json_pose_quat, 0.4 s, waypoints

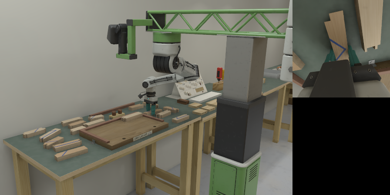R 739 -336 19, 0 0 -100, -100 9 0, 41. Base. Camera -621 1156 677, 66 -70 -26, -73 -69 1
{"arm": {"position": [0.739, -0.336, 0.019], "rotation": [0.000, 0.673, -0.739, -0.002], "gripper": 0.041}, "base": [0.000, 0.000, 0.000]}

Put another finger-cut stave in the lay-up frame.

{"arm": {"position": [0.739, -0.336, 0.037], "rotation": [0.000, 0.677, -0.736, -0.001], "gripper": 0.031}}
